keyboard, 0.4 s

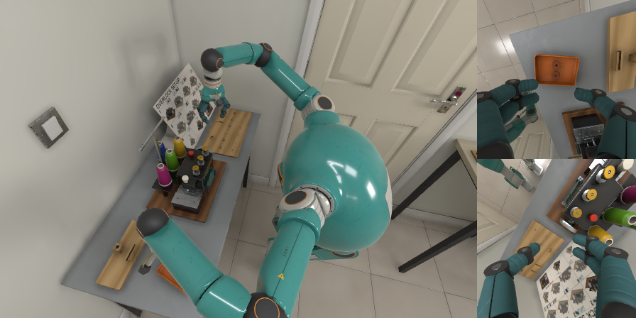R -74 611 762, 0 100 1, -91 0 -41, 50, tips 0 -34 145, 12 33 146, -12 33 146. L -176 747 250, -1 100 0, -87 -1 50, 50, tips 0 34 131, 12 -33 132, -12 -33 132. Base. Camera 918, 3 75 66, 100 -4 0

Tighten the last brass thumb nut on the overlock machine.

R> d28 w39 q42 L> x1
